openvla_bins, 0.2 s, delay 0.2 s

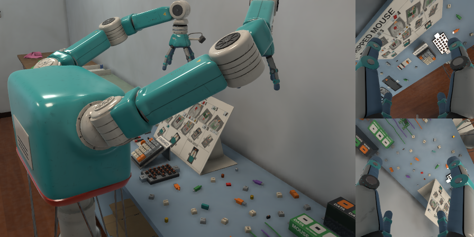R 230 -110 976, -1 93 37, -58 -30 76, 126, tips 0 -72 123, 72 0 123, 0 72 123, -72 0 123. L 8 -214 1352, -1 93 37, 57 30 -76, 126, tips 0 73 123, 73 0 123, 0 -73 123, -73 0 123. Base. Camera 702, 1 -93 -37

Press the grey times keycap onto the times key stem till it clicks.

113 143 136 128 95 115 203 128 131 128 123 128 128 128 123 128 133 128 128 128 128 128 128 128 128 255 128 128 128 128 128 128 128 128 128 128 128 128 128 128 128
